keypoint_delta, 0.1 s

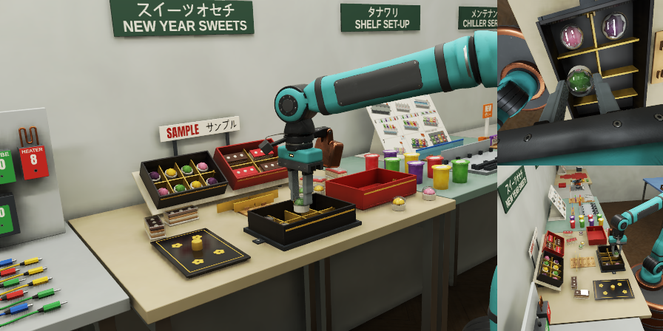R 105 311 1021, 0 100 0, -55 0 84, 37. Camera 1246, -1 22 98, 100 7 0

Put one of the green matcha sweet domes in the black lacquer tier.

R501507500497500504502500497
